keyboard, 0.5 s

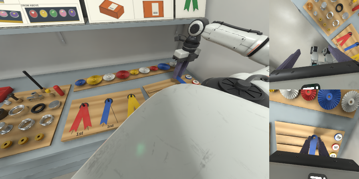R 269 348 457, 0 100 1, 93 0 36, 29. L -367 169 -43, 0 100 0, 35 0 94, 128. Base. Head -52 46. Camera 416, 0 72 70, 100 0 0

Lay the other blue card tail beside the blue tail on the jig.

R> a101 r5 s42 q2 x5
